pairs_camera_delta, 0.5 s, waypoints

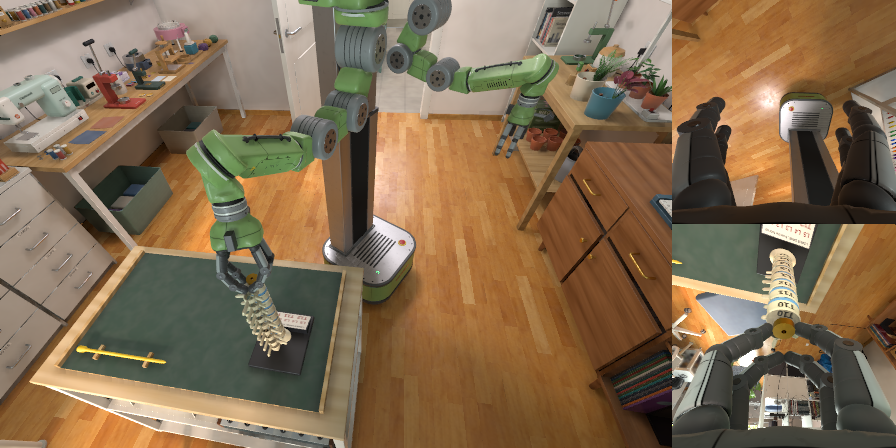R -174 118 613, 9 90 43, 99 -11 3, 21, tips 18 -18 147, 18 19 147, -18 7 144, -18 -8 143. L 636 -294 1109, 6 69 73, -63 59 -51, 126, tips 18 74 147, 18 -74 147, -18 -74 147, -18 74 147. Base. Camera 877, -6 -69 -72

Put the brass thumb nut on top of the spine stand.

R: position x=+6 y=+5 z=+3 rotation rx=+15.4 ry=-15.9 rz=-10.4 grip=+9 thumb thumb_x=+0 thumb_y=-4 thumb_z=+0 index index_x=+0 index_y=+5 index_z=+0 middle middle_x=+0 middle_y=+13 middle_z=+2 ring ring_x=+0 ring_y=-12 ring_z=+2 | L: position x=+0 y=+1 z=+0 | base forward=+0 left=+0 turn_left=+0.0
